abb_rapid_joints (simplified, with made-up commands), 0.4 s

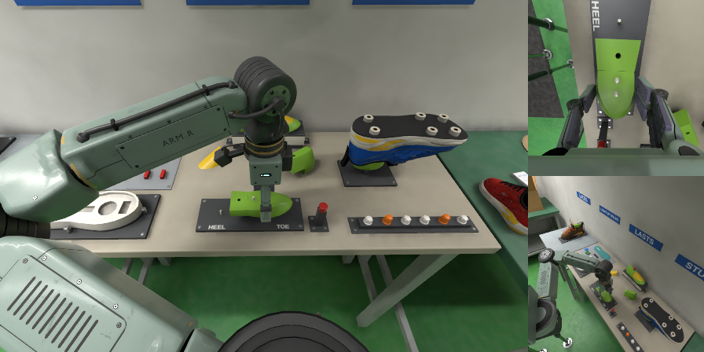R joints -88 101 69 131 -113 -98 24, 536 112 55, -1 -1 -100, 94 33 -1, 63. Torso joints 560. Base. Head 17 47. Camera 232 23 469, 65 20 -73, 29 -96 0
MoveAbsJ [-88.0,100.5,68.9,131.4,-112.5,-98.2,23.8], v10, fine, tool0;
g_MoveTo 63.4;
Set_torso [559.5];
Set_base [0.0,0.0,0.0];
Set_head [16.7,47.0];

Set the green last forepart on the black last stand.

MoveAbsJ [-88.2,99.9,69.7,132.3,-111.3,-97.6,23.4], v20, fine, tool0;
g_MoveTo 54.1;
Set_base [-0.2,0.2,0.0];
Set_head [16.5,46.9];
